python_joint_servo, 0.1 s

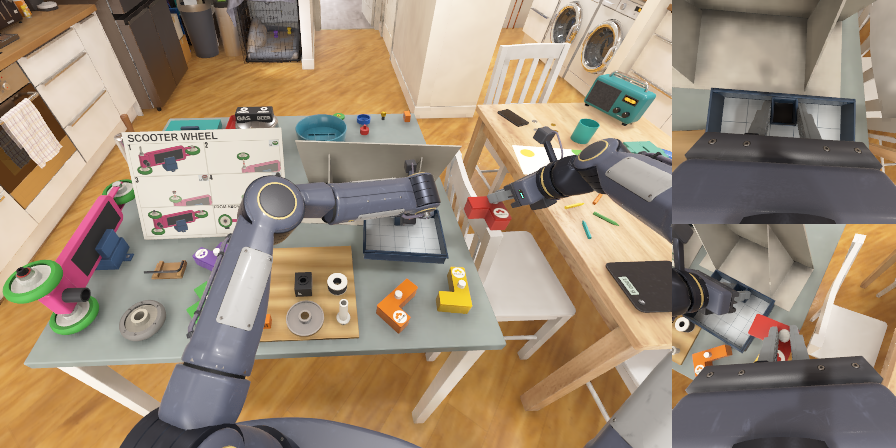R joints 7 37 1 72 14 46 118, 662 -219 238, 46 43 -78, 68 -73 0, 16. L joints -6 75 41 60 85 -63 73, 694 -21 104, 55 9 -83, 15 -99 -1, 36. Torso joints 579. Base. Head 13 47. Camera 53 16 733, 66 15 -73, 22 -98 0
right.servo_j([0.127, 0.642, 0.023, 1.249, 0.248, 0.796, 2.061])
right.gripper.move(0.016)
left.servo_j([-0.107, 1.302, 0.724, 1.046, 1.486, -1.096, 1.275])
left.gripper.move(0.036)
torso.move(0.579)
base.move(0.000, 0.000, 0.000)
head.move(0.220, 0.821)

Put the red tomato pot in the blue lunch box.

right.gripper.move(0.000)
left.servo_j([-0.101, 1.328, 0.709, 1.048, 1.466, -1.071, 1.309])
left.gripper.move(0.026)
head.move(0.218, 0.821)
